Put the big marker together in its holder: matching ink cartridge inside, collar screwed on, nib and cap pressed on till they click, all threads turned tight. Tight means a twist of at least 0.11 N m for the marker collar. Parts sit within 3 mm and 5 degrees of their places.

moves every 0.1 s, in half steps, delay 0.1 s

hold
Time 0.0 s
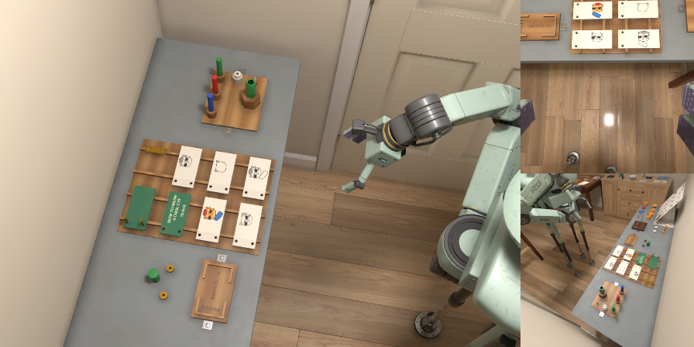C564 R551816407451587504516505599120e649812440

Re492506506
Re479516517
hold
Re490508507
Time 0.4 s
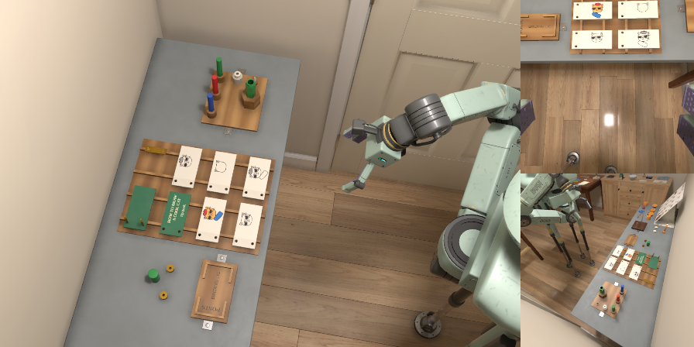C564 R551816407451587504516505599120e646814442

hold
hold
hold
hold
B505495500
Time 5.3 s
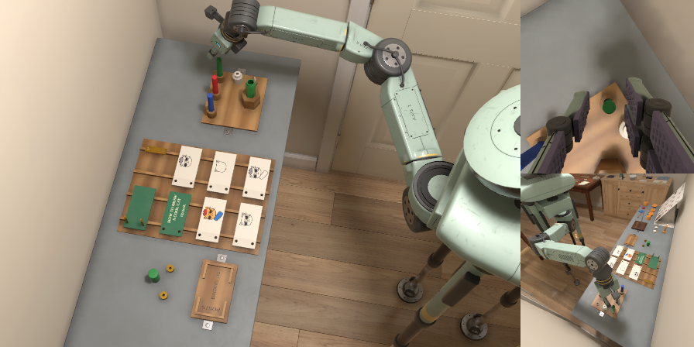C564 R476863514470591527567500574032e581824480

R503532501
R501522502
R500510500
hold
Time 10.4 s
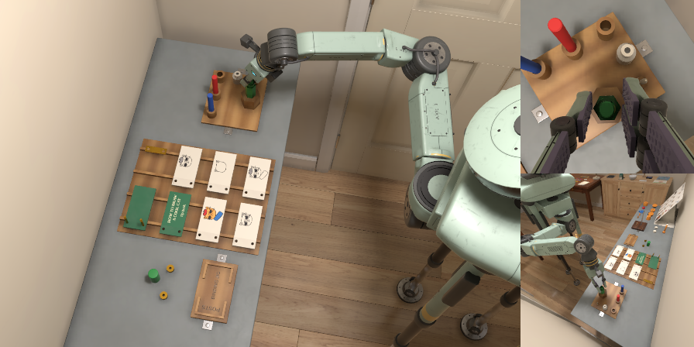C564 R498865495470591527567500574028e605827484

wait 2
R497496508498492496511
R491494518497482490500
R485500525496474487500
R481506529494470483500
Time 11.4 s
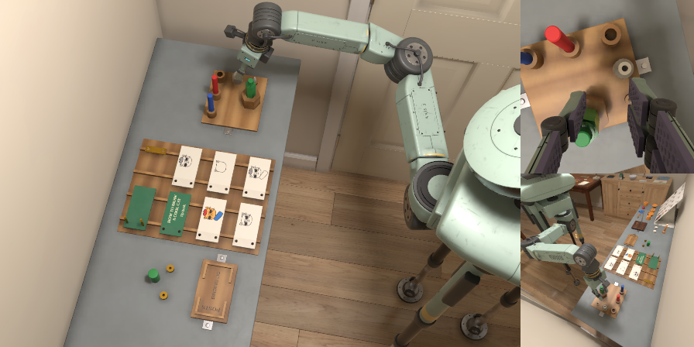C564 R493866505480597512538497592039e590829483

R484516530496466482500
R485520528497468484500
R489528523495468485500
R493532517495468485500
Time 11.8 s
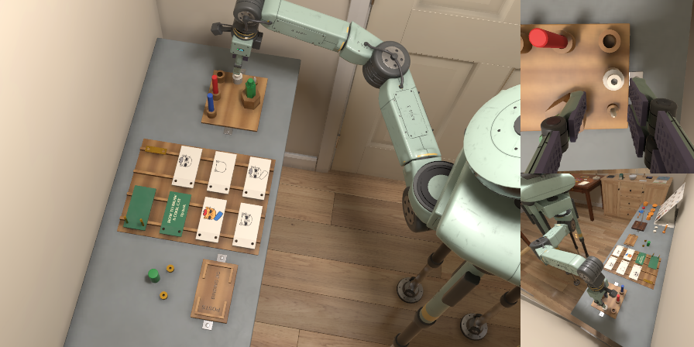C564 R489870512491600504513498599039e576830480

R494534510497474486500
R497528504499482489500
R501516502
hold
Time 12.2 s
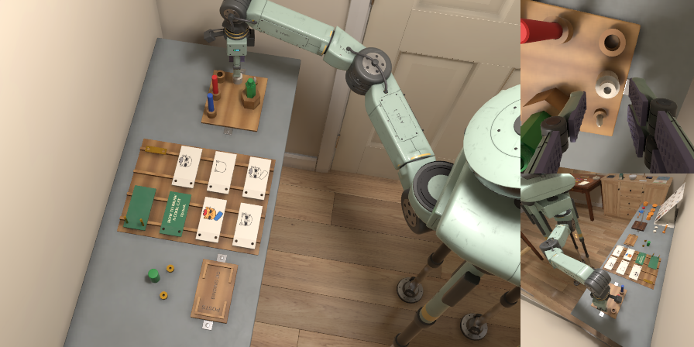C564 R488876513500600500495500600039e570832478

hold
R500500500500500500500
hold
R500504500
R500516500
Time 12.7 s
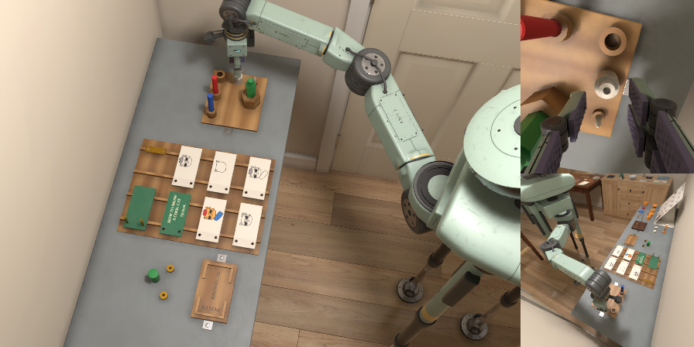C564 R488877513500600500495500600039e570833478

R500530500
R500542500
R500546500
R500536500
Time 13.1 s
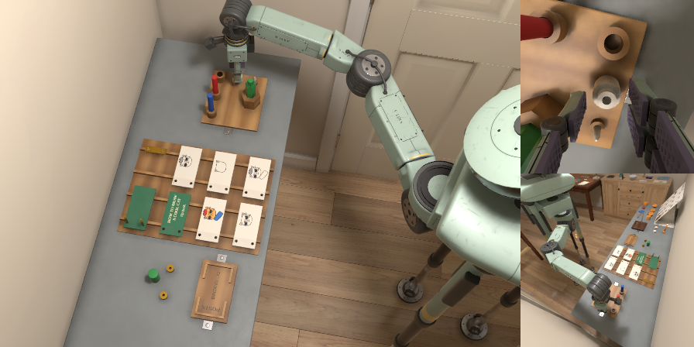C564 R489886513500600500495500600039e571837479

R500524500
R500510500
R500504500
hold
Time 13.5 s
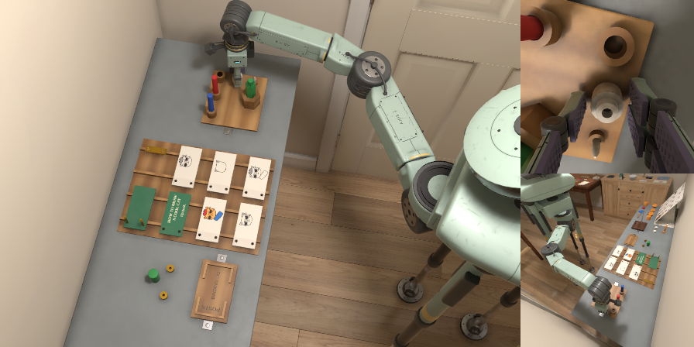C564 R488888513500600500495500600039e572838480

hold
R500500500500500500461
hold
hold
hold
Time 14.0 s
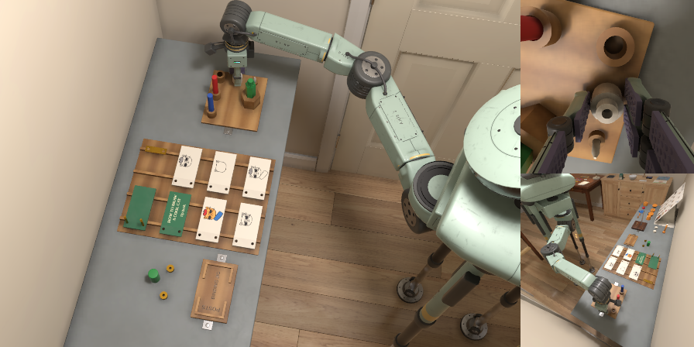C564 R488888513500600500495500600028e572838480

hold
hold
hold
hold
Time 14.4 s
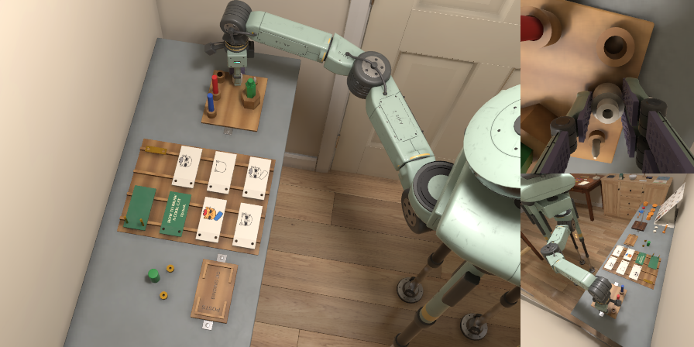C564 R488888513500600500495500600027e572838480

R500480500
R500460500500498500500
R500448500500488500500
R500446500500476500500
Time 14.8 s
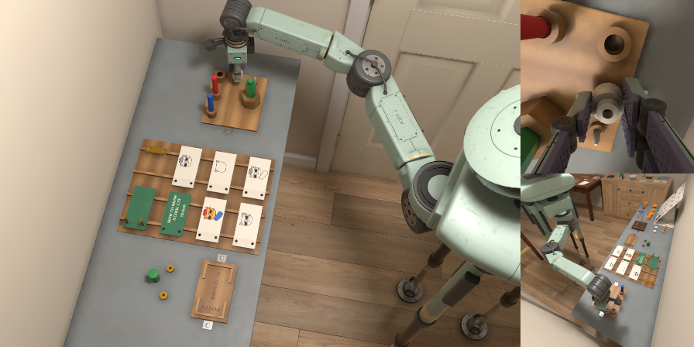C564 R489881514500600500492500600027e571835479

R501448497500468500500
R502456495500466500500
R505460491500464500500
R507458488500464500500
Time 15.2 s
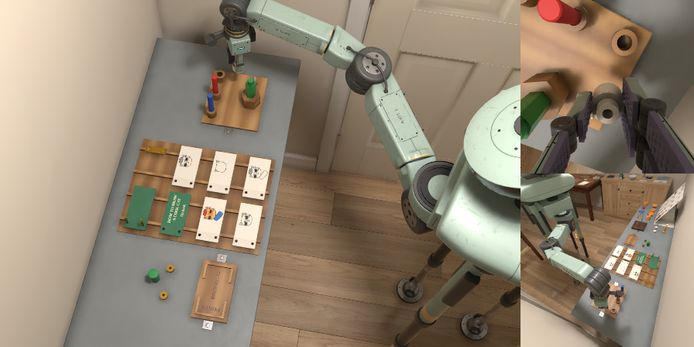C564 R489871512499600500466500594027e570830477

R511462481499464498500
R511464477499462498500
R513470472500462500500
R518474469500464500500
